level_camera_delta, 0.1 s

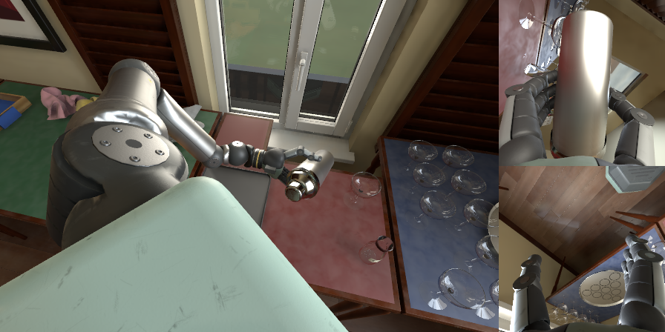R 624 402 -271, 0 100 0, -62 0 79, 126, tips 0 -75 145, 23 74 147, 0 74 147, -23 74 147. L 181 558 394, 95 -1 -30, 10 -94 34, 69, tips 0 45 145, 23 -41 147, 0 -42 146, -23 -42 146. Base. Head 52 53. Camera 1483, 0 80 60, 100 0 0

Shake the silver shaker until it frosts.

R497499497500500500500 L516508537507493503485t500473495i500517498m500516498r500516498 B500500499
